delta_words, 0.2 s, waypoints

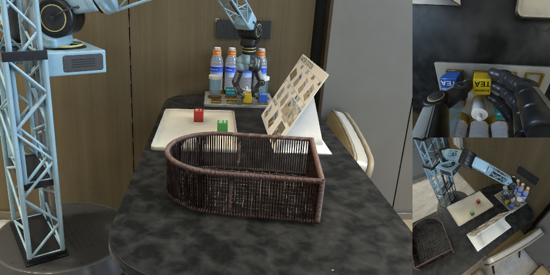R 196 458 1938, 2 100 6, -100 2 3, 34, tips 0 -28 176, 30 22 177, 0 29 179, -30 22 177. Base. Camera 523, 1 33 94, 100 -2 0

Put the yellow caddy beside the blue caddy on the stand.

R right 2 down 2 away 2 tipnear 2 tipleft 1 close 15t500502499i500502500m500496499r500502500 B500500500
